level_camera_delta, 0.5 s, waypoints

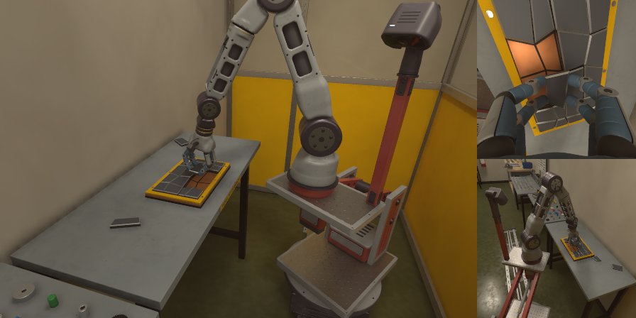R -141 481 926, -19 98 11, -90 -22 38, 31, tips 18 -23 146, 18 25 146, -18 22 145, -18 -23 145. Base. Camera 546, 1 43 90, 100 -2 0

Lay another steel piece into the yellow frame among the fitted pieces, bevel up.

R484508452500466503485t500511496i500485496m500489496r500509497 B500500500
